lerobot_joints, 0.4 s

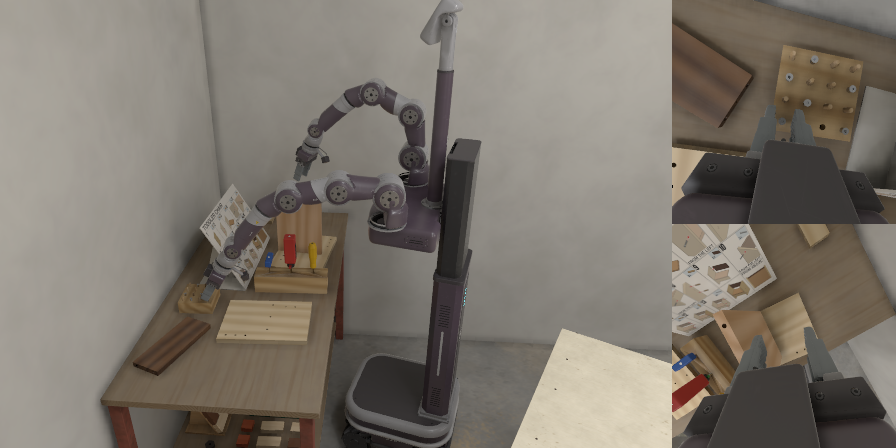R joints -4 5 47 80 -8 28 17, 526 -172 1095, 35 -4 -93, -12 -99 0, 50. L joints 19 84 5 52 4 9 -6, 656 393 834, 48 16 -86, 30 -95 -1, 22. Torso joints 808. Base. Camera -308 1708 1908, 30 -84 -45, -94 -34 0
{"right_j1.pos": -3.8, "right_j2.pos": 5.3, "right_j3.pos": 46.7, "right_j4.pos": 79.9, "right_j5.pos": -8.2, "right_j6.pos": 27.7, "right_j7.pos": 17.4, "right_grip.pos": 53, "left_j1.pos": 19.1, "left_j2.pos": 84.0, "left_j3.pos": 4.9, "left_j4.pos": 52.1, "left_j5.pos": 4.3, "left_j6.pos": 8.6, "left_j7.pos": -6.0, "left_grip.pos": 24, "t1.pos": 808.4, "forward.pos": 0.0, "left.pos": 0.0, "turn_left.pos": 0.0}

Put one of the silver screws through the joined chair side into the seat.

{"right_j1.pos": -3.8, "right_j2.pos": 5.3, "right_j3.pos": 46.7, "right_j4.pos": 79.9, "right_j5.pos": -8.2, "right_j6.pos": 27.7, "right_j7.pos": 17.5, "right_grip.pos": 53, "left_j1.pos": 19.1, "left_j2.pos": 85.9, "left_j3.pos": 4.6, "left_j4.pos": 50.5, "left_j5.pos": 4.4, "left_j6.pos": 8.4, "left_j7.pos": -6.0, "left_grip.pos": 24, "t1.pos": 808.4, "forward.pos": 0.0, "left.pos": 0.0, "turn_left.pos": 0.0}
